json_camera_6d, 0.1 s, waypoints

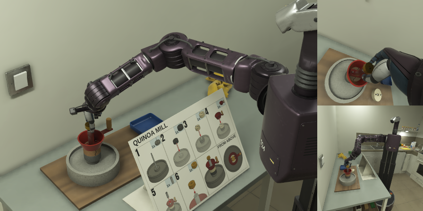R -221 66 1626, 0 83 56, -35 -52 78, 20, tips 13 17 104, 12 62 105, 5 36 62, -8 34 55, -18 33 49. Base. Camera 1175, 1 -82 -57
{"arm": {"position": [-0.221, 0.066, 1.626], "rotation": [-0.936, 0.192, -0.294, -0.351, -0.523, 0.777], "gripper": 0.020, "thumb": [0.013, 0.017, 0.104], "index": [0.012, 0.062, 0.105], "middle": [0.005, 0.036, 0.062], "ring": [-0.008, 0.034, 0.055], "little": [-0.018, 0.033, 0.049]}, "base": [0.000, 0.000, 0.000]}

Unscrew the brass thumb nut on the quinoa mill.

{"arm": {"position": [-0.221, 0.063, 1.626], "rotation": [-1.000, -0.013, 0.018, 0.022, -0.561, 0.828], "gripper": 0.014, "thumb": [0.013, 0.022, 0.104], "index": [0.013, 0.057, 0.105], "middle": [0.005, 0.036, 0.062], "ring": [-0.008, 0.034, 0.056], "little": [-0.018, 0.033, 0.050]}, "base": [0.000, -0.001, 0.001]}
